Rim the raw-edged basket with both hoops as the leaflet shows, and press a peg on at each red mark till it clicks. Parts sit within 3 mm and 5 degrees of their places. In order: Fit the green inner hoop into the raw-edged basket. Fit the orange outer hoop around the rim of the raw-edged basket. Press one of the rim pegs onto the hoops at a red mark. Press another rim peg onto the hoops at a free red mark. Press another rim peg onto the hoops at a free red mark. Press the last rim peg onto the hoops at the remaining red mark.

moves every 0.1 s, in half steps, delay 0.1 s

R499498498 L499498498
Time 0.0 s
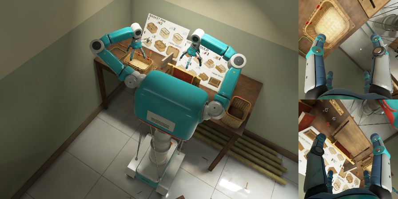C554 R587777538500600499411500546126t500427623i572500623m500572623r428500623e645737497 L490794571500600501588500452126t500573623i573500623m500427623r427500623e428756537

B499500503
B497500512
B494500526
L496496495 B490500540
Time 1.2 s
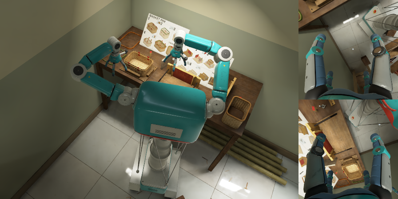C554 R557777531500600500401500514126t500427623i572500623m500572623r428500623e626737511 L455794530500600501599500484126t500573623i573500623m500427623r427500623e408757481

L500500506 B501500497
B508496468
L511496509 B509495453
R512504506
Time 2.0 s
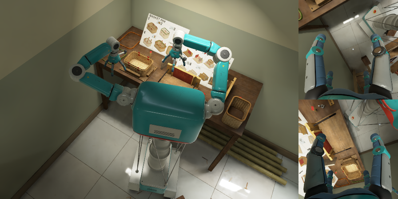C554 R558777532500600500401500516126t500427623i572500623m500572623r428500623e625737511 L456794533500600501598500482126t500573623i573500623m500427623r427500623e407757482

R494496496
hold
hold
hold
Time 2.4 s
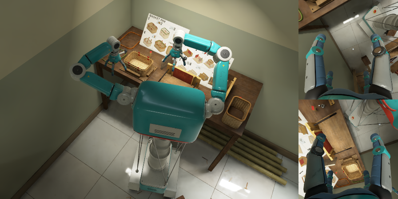C554 R558777533500600500401500517126t500427623i572500623m500572623r428500623e626737512 L456794534500600501598500482126t500573623i573500623m500427623r427500623e407757483

B500500500
hold
hold
hold
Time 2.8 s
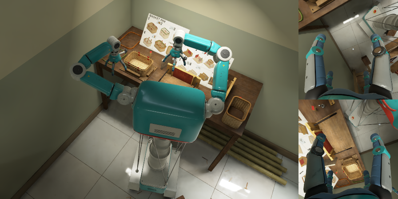C554 R558777533500600500401500517126t500427623i572500623m500572623r428500623e626737511 L456794534500600501598500482126t500573623i573500623m500427623r427500623e407757483

hold
hold
B500500503
B501500509
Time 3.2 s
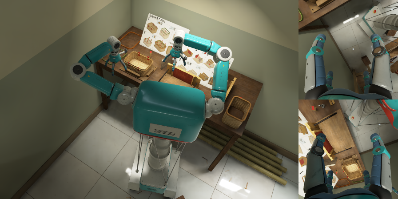C554 R558777533500600499401500517126t500427623i572500623m500572623r428500623e626737511 L456794534500600501598500482126t500573623i573500623m500427623r427500623e407757483

B502500518
B502500528
B503501535
L498498496 B504502540
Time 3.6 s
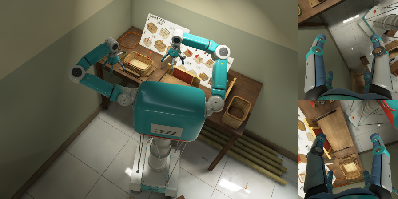C554 R554777534500600499401500511126t500427623i572500623m500572623r428500623e624737515 L452794530500600501599500487126t500573623i573500623m500427623r427500623e406757478

R498498502 B505503546
L498498500 B505504554
B506505558
B507508561
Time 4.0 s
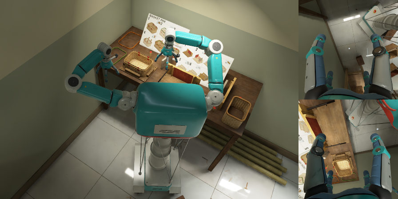C554 R542777536500600500400500497126t500427623i572500623m500572623r428500623e614737527 L442794516500600501600500502126t500573623i573500623m500427623r427500623e405757460

B508509565
R498500501 B507511566
B508513565
B509515570
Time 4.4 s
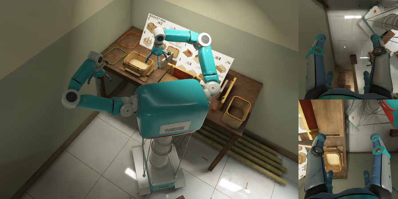C554 R523777536500600500404500472126t500427623i572500623m500572623r428500623e593737546 L430794492499600501596500526126t500573623i573500623m500427623r427500623e409757425

B510517571
B510519570
B510521566
L500498500 B509524563
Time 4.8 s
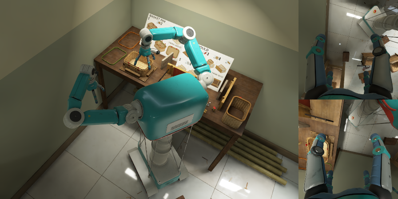C554 R505777532501600500413500451126t500427623i572500623m500572623r428500623e574737557 L425794469499600501588500548126t500573623i573500623m500427623r427500623e417757402

B509526564
B509528561
B508530558
R500498500 B507532556
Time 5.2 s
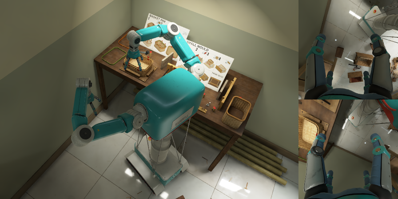C554 R487777525501600500427500432126t500427623i572500623m500572623r428500623e548737565 L424794444499600500574500567126t500573623i573500623m500427623r427500623e433757377

B506535553
B505537547
B504539543
B504541537
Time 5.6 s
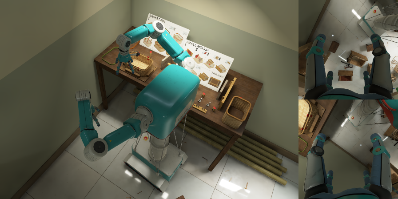C554 R473777515501600500443500418126t500427623i572500623m500572623r428500623e524737567 L428794423499600500558500581126t500573623i573500623m500427623r427500623e452757359

B503543531
L498498501 B502544524
B501546517
B500547509
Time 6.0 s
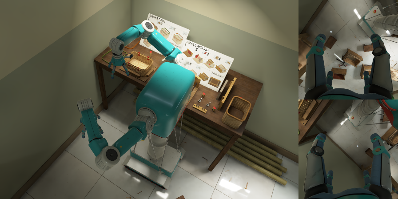C554 R464777508501600500455500411126t500427623i572500623m500572623r428500623e506737566 L433794411499600500547500588126t500573623i573500623m500427623r427500623e467757349

B500548511
B500548515
hold
B507548508
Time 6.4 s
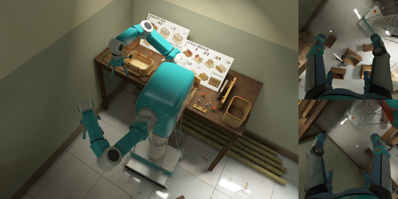C554 R464777507501600500456500410126t500427623i572500623m500572623r428500623e504737566 L434794409499600500546500589126t500573623i573500623m500427623r427500623e469757348

B519548503
L496500499 B535548476
R490502509 B547545458
L492498510 B556544449
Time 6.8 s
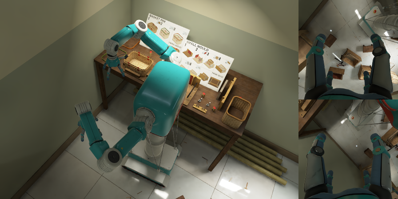C554 R455776507500600501459501409126t500427623i572500623m500572623r428500623e493737567 L428794409499600500542500591126t500573623i573500623m500427623r427500623e468757348

B561542445
B564540444
B565537444
L499498504 B560536445
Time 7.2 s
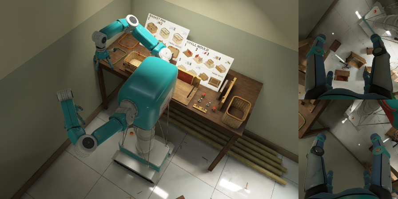C554 R435777524500600500453500412126t500427623i572500623m500572623r428500623e479737580 L401794428499600500549500587126t500573623i573500623m500427623r427500623e438757363

B552535449
B540533455
B528532461
B514532467
